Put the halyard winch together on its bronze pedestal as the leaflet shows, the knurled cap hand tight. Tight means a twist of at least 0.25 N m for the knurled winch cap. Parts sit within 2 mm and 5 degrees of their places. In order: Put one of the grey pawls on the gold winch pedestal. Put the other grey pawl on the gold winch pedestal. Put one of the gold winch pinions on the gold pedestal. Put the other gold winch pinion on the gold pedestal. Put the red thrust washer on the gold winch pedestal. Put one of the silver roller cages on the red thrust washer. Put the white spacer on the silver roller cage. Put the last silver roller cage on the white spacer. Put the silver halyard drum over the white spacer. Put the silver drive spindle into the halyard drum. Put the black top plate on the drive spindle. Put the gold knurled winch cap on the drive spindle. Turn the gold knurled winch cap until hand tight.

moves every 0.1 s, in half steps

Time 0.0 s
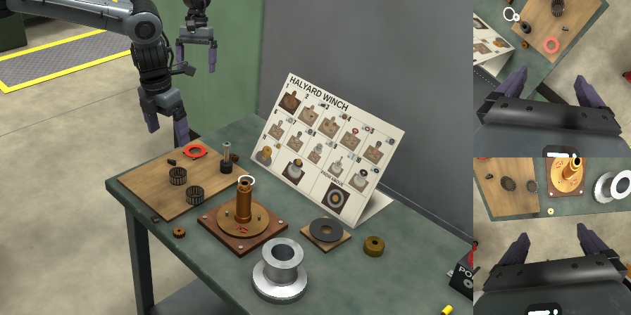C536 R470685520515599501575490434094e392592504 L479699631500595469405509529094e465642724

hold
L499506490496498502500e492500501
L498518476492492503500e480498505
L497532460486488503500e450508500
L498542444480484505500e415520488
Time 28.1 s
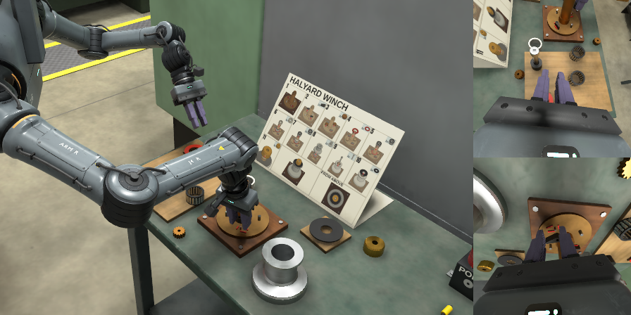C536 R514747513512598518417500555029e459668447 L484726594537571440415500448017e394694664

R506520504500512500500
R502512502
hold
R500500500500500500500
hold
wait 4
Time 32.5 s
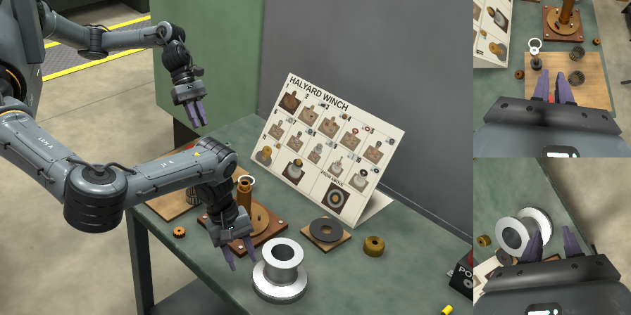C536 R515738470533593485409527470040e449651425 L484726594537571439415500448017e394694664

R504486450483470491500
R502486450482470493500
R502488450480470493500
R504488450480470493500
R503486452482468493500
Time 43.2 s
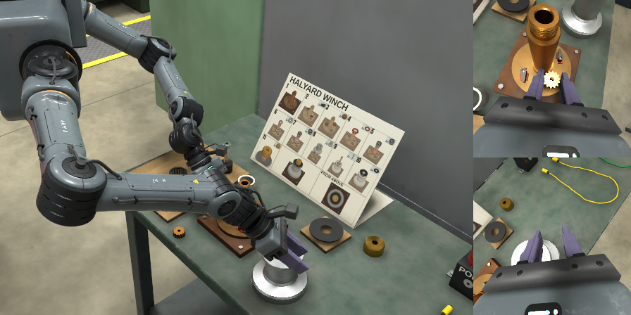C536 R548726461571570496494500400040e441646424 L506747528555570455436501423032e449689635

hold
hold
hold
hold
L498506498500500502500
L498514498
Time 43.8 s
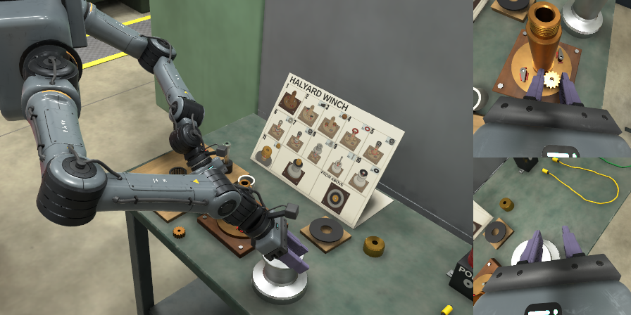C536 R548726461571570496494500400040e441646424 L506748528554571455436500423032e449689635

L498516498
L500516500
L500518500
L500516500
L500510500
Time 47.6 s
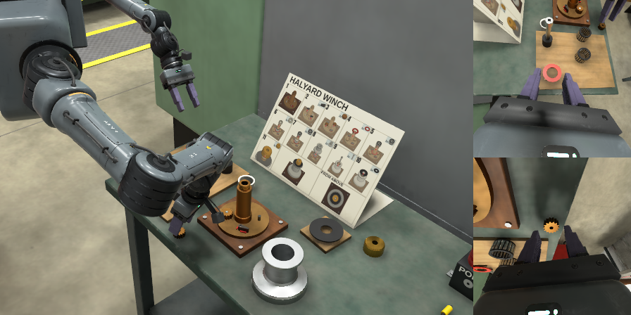C536 R474754517470594517450500414047e470658443 L474725618539570441417500445044e390657705

R502500500
hold
L500500502
hold
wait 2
R498514500
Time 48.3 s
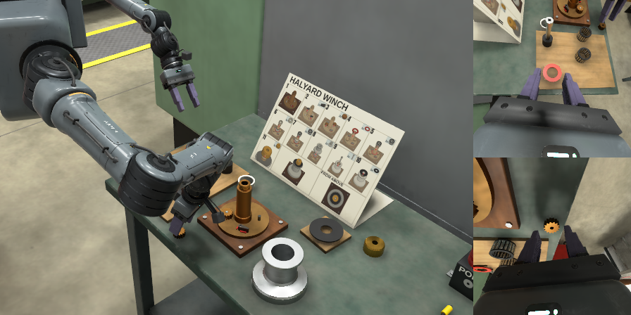C536 R474755517471594517450500414047e470658443 L474725619539570441417500445044e390657705

R496530502500500502500
R494532504e507506509
R496526504
R500516500
hold
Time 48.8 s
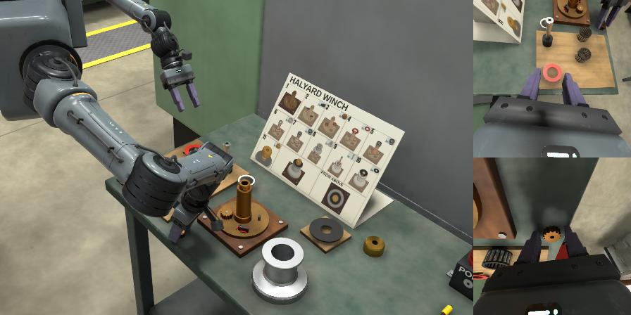C536 R473761517470594517450499414047e471660445 L474726619539570441417500445044e390657705

hold
R500498500500500500460
R500498500500500500460
R500500500500500500460
hold
R500500500500500500467
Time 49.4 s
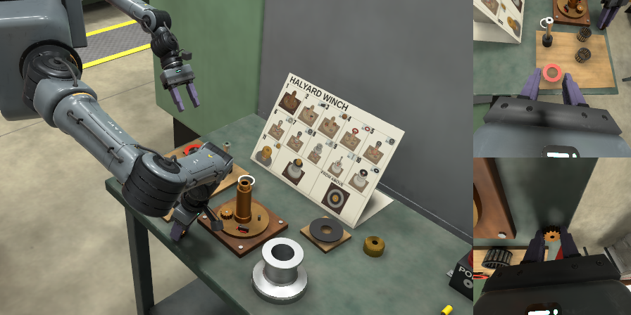C536 R473761517470594517450499414033e471660445 L474726619539570441417500445044e390657705

hold
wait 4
R504480498
R512460495
R539456481500496500500
R567460467500492500500
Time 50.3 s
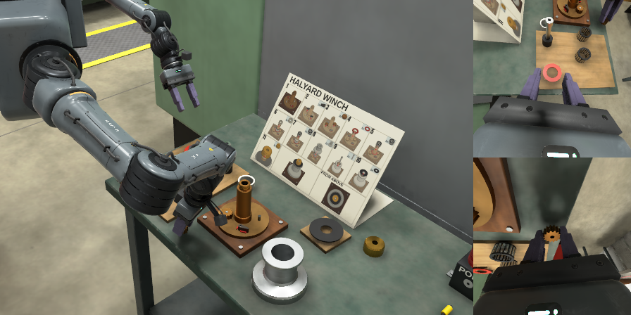C536 R477755515470594517451500413032e470657444 L474726619539570441417500445044e390657705

R581464460500490500500
R585468458500490500500
R585470460500490500500e521474518
R585470464500490500500e528460526
R590472474500490500500e539450543
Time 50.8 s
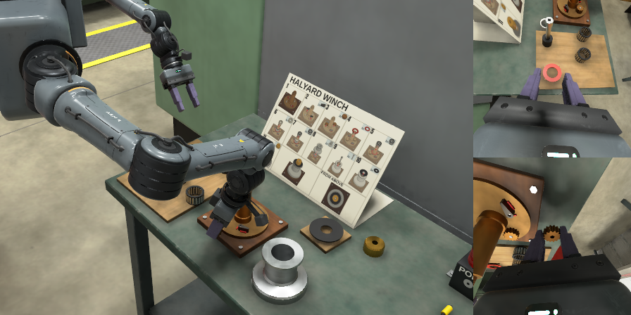C536 R500745504468594515459500409032e475650447 L474725619539570441417500445044e390657705

R593474489498490500500e550450562
R593480511498488498500e555462576
R590486533498488498500e556480590
R580492554500488498500
R571496567500490500500
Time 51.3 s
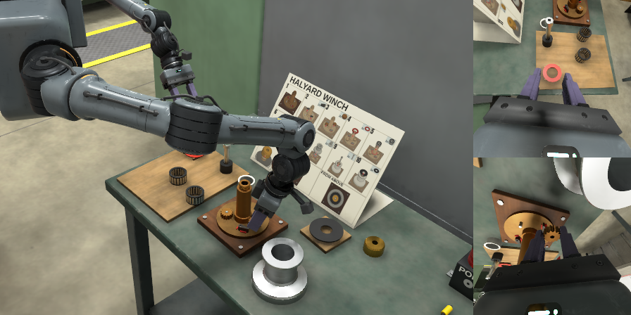C536 R525740509467594511469500405032e489642469 L474725619539570441417500445044e390657705

R563500573498490500500
R553506572500490498500 L500500500
R506518557500494498500
R457530537500496500500
R451536517500498500500
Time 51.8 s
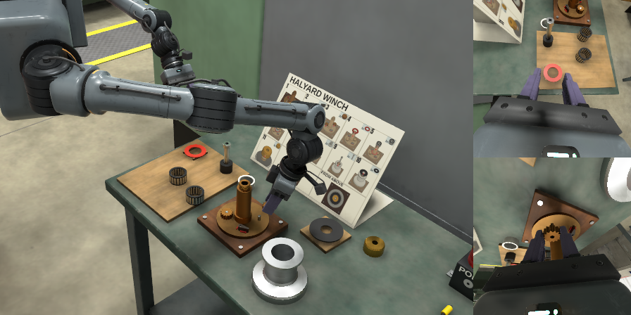C536 R531744525467594508477500403032e495646488 L474725619539570441417500445044e390657705

R472530506
R492518503
R498506502
hold
hold
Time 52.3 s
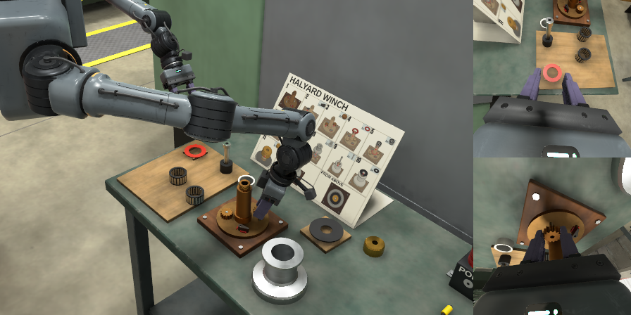C536 R527749526467594508477500403032e495648485 L474726619539570441417500445044e390657705

hold
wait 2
R500506500
R502512500498500500500
R500516500
R500516500
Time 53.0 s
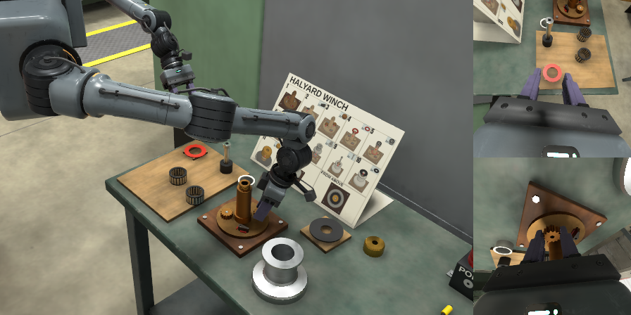C536 R527751526467594507477499403032e495649487 L474726619539571441417500445044e390657705

R500518500
R500516500
R500510500
hold
hold
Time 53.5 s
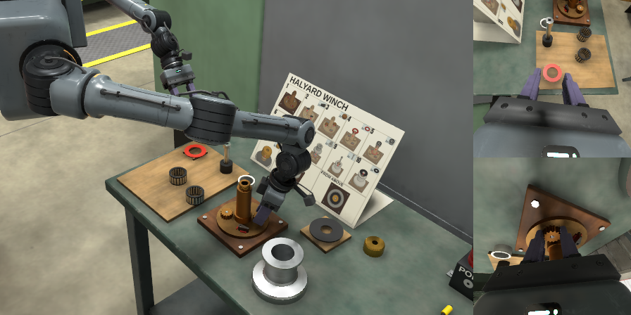C536 R527754526467594507477499403032e495651488 L474726619539570441417500445044e390657705

R500500500500500500511
hold
hold
hold
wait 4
R508480495 L503516492498496500540
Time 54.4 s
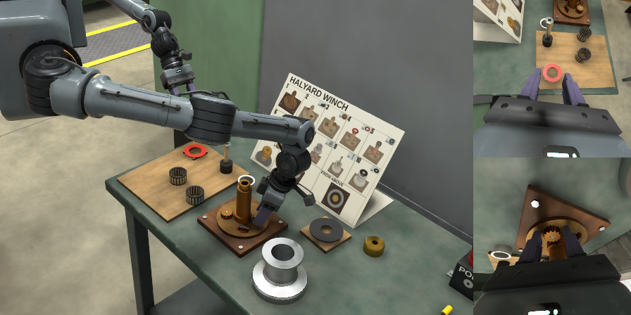C536 R527754526467594507477499403043e495651488 L474726619539570441417500445044e390657705

R515458485498500496500 L505536480496492498500
R523446464497498484500 L510554469494488496500
R524446442496496474500 L513566461494486496500
R523452431494496468500 L511572461494486496500
R523458431494496466500e464456411 L511570465494486494500
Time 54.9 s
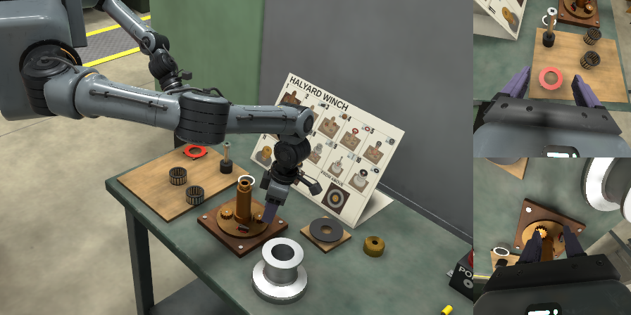C536 R533741514484599503479500402043e491641472 L477741610547566442423499436084e395668702

R521462433494494468500e462464421 L510554477496490496500
R521464431494494466500 L509538489e517522489
R521468431494494466500 L506520496e510508495
R521470431494494466500 Le502502498
R521476431494496466500
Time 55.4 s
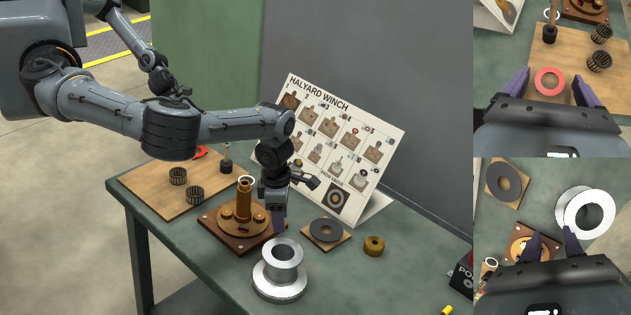C536 R538731495517598498484500401043e477635450 L479750607551564443426500433084e398674699

R521482431496496466500
R521484431496494466500
R521486431496494466500
R521492431496494466500
R521496433497494464500
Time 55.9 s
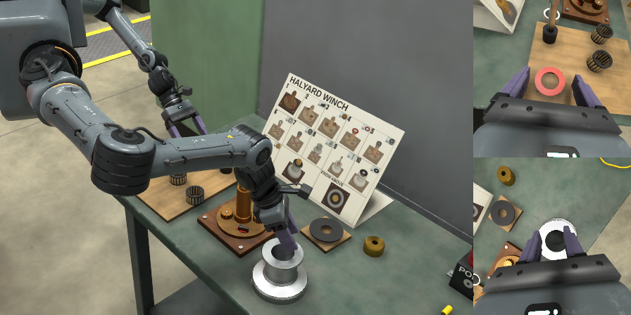C536 R544727478545589496489501401043e459640433 L479750607551564443426499433084e398674699

R519496435498496466500
R517494437498496468500
R514494449498496474500
R509496465497498482500
R505498484499498490500
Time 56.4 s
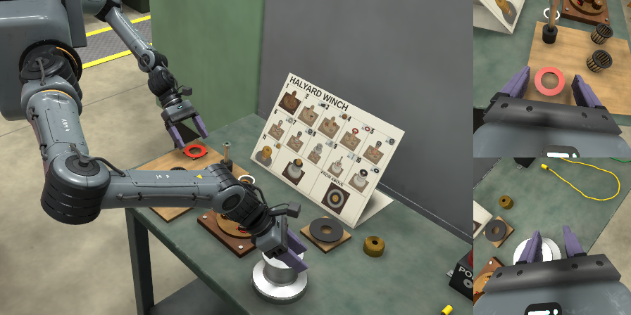C536 R548726461569572495493500400043e442646424 L479750607551564443426499433084e398674699

R502500496
hold
hold
L504514496
L509526491500498498500
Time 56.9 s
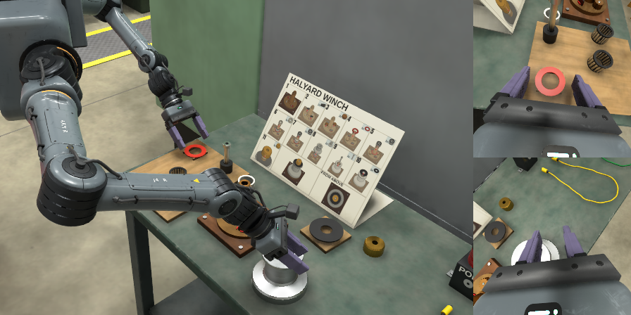C536 R548726461570571496494500400043e441646424 L479751606551565443426500433084e398675698

L509528489
L507524492
L504516498
hold
hold
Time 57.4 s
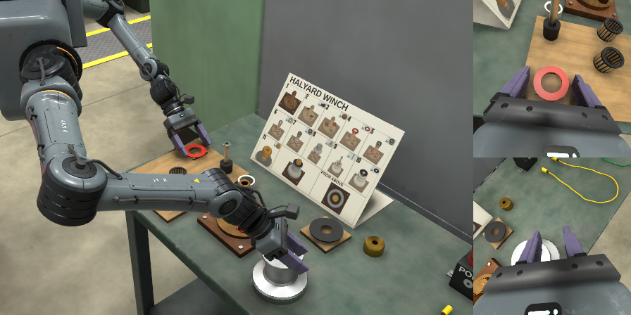C536 R548726461570571496494500400043e441646424 L481756605552564444426500432084e400678696

L498500500500500500460
L500500500500500500460
L500500500500500500460
hold
L500498500500500500460
L500500500500500500490
L500500500500500500490
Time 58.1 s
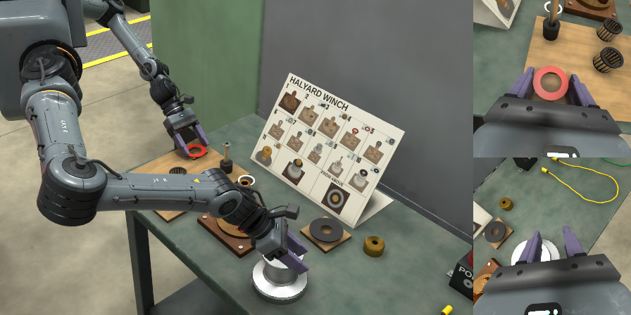C536 R548726461570571496494500400043e441646424 L481756605552564444426500432069e400678696

L500500500500500500490
hold
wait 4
L502478496
L507454488
L519440465
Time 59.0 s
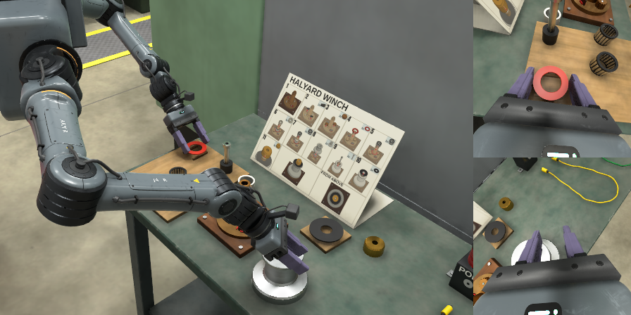C536 R548726461570571496494500400043e441646424 L481753604552564444426500432069e400677697

L528436440
L535436426e566496479
L537436424500502500500
L537436424
L537438424
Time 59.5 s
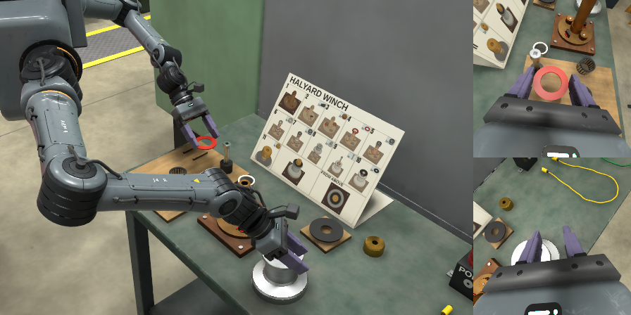C536 R548726461570571496494500400043e441646424 L490733585552564443426500433069e418675690

L538442422
L540448419
L540456415
L544462411
L545472409e574486421
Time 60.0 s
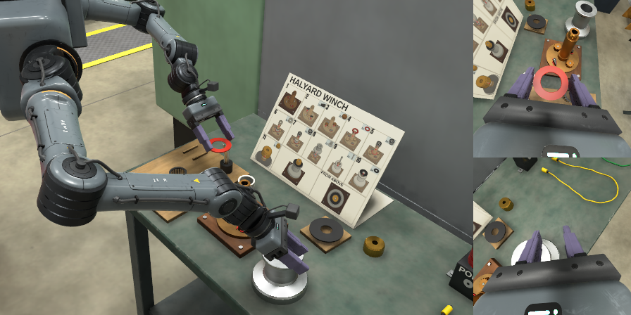C536 R548726461570571495494500400043e441646424 L501720561551564443426500433069e439674673

L545482407500502500500e564492416
L545490407e554498414
L545496407e549496409
L545498409e541498409
L540502415e530500414
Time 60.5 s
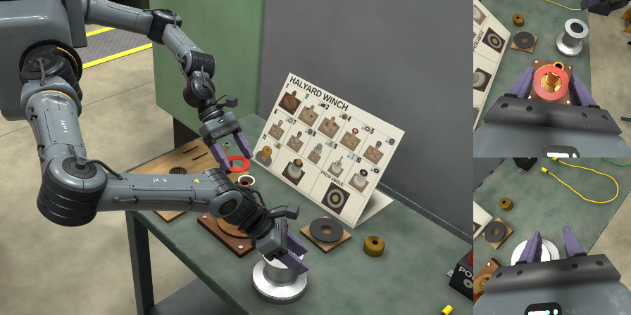C536 R548726461570571495494500400043e441646424 L512717538551564443425500434069e454672648

L528512440
L516520467
L507516488
L502506498
hold
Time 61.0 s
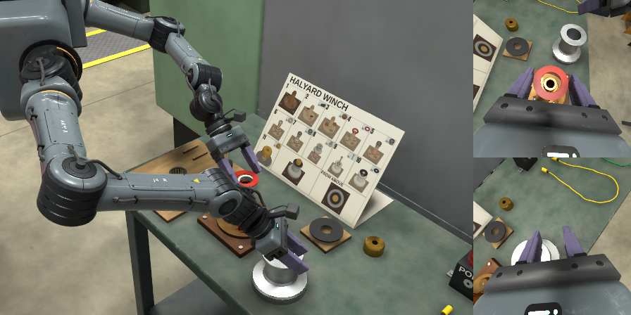C536 R548726461570571496494500400043e441646424 L518720526551564443425500434069e456673638

hold
hold
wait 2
L498518500
L498534500
L498534500
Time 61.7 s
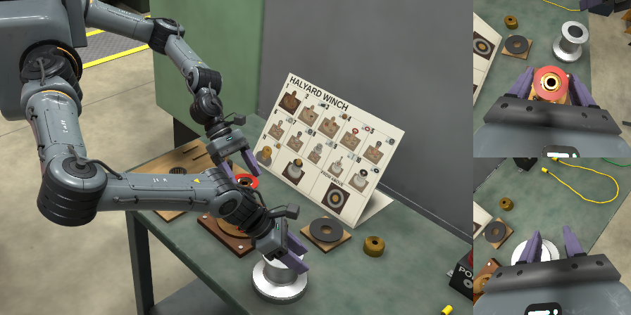C536 R548726461570571496494500400043e441646424 L518724526551564443425500434069e456675638

L500524500
L500522500
L500526500
L498538500
L500548500498500498500
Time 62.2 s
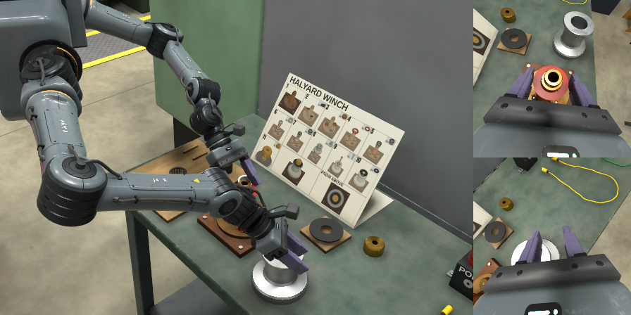C536 R548726461570571496494500400043e441646424 L517732526551564443425500434069e454678637

L500552500
L500552502500500500500
L500550500
L500548500
L498538500
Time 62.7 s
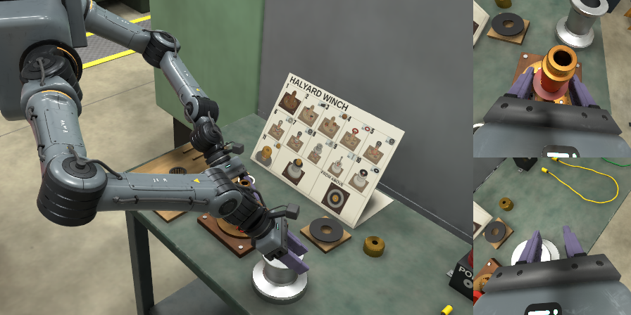C536 R548726461570571496494500400043e441646424 L518746526551564442425500434069e452684634

L498524500
L500512500
L500504500
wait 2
L500500502500500500511
hold
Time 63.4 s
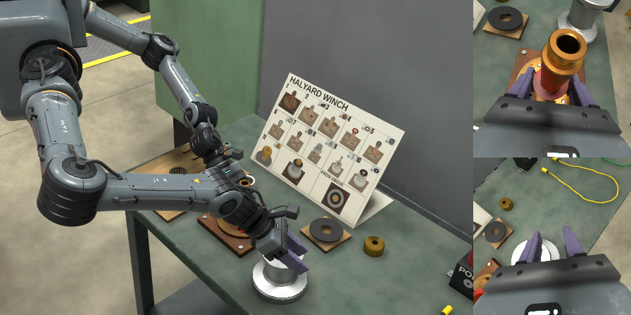C536 R548726461570571496494500400043e441646424 L517750526551564442425500434069e451685634

L500500500
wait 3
L500500500
hold
hold
L489488513
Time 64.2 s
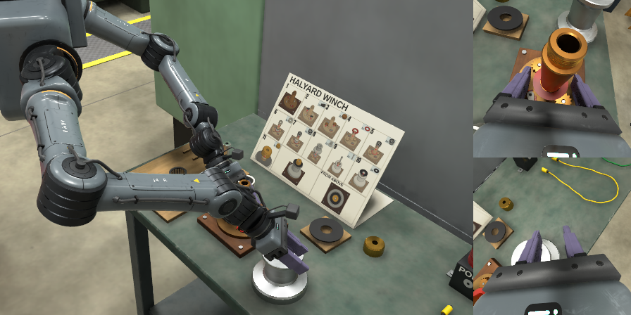C536 R548726461570571496494500400043e441646424 L517750526551564442425500434080e451685634

L476474526500500500488
L459468545500502500500
L444472556500506500500
L433484563500510500500
L427494565500510500500
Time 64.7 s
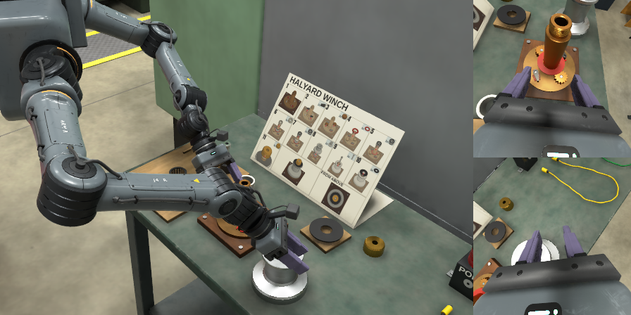C536 R548726461570571496494500400043e441646424 L505743539549563440423501437073e447683652

L425498567500512502500
L427500567500512502500
L427500567500512500500
L427500565500512500500
L427500565500512502500
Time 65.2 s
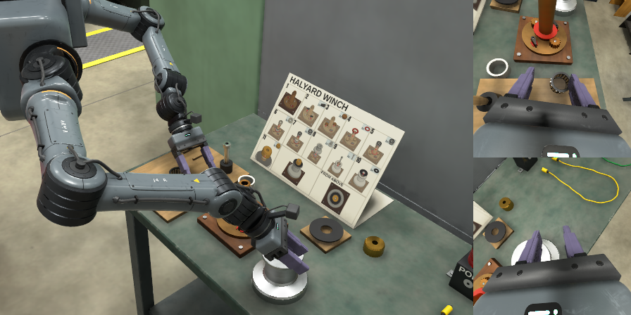C536 R548726461570571496494500400043e441646424 L485742558542564436416501445068e435680674

L427500565500512502500
L429500563500512500500
L436506558500510500500
L459518535500508500500
L483528509
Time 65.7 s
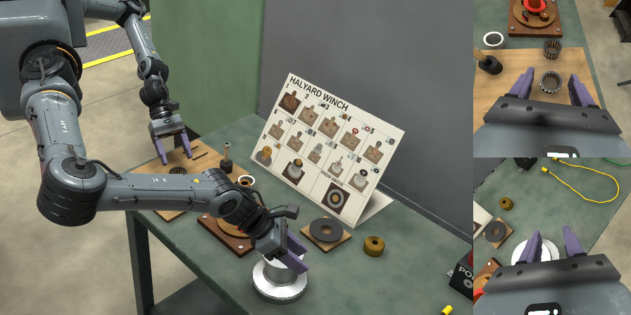C536 R548726461570571496494500400043e441646424 L468744573536564432411500454068e419676689

L498520498
L500508498
hold
hold
hold
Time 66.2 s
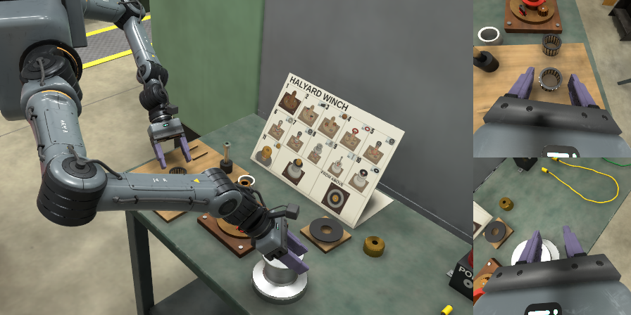C536 R548726461570571496494500400043e441646424 L467747573536564432411500454068e418677689

hold
hold
L505516492
L507534484500500502500
L507538482
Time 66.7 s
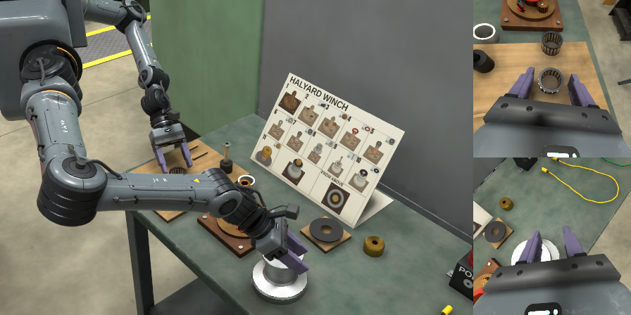C536 R548726461570571496494500400043e441646424 L469751571535564432411499454068e420680687

L507534488
L502520494
L500506498
hold
L500500502500500500460
L500500500500500500460
L500500500500500500460
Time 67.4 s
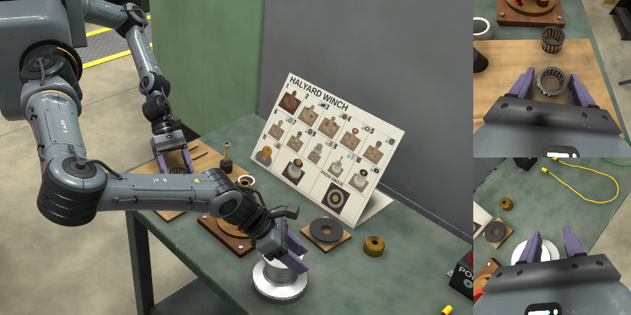C536 R548726461570571496494500400043e441646424 L469755570535564432411499454068e421682684

hold
hold
L500500500500500500460
L500500500500500500490
L500500500500500500490
L500500500500500500490
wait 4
